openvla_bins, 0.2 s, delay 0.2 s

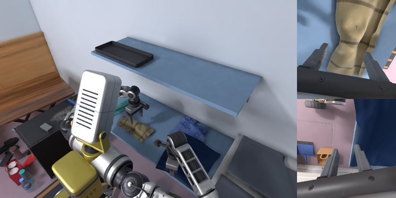R 112 317 803, 3 78 63, 35 -60 72, 33. L -79 125 1137, 3 78 63, -67 48 -56, 77. Base. Camera 873, -3 -78 -63

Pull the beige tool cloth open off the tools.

128 128 128 128 128 128 76 112 116 137 116 134 119 150 128 128 128
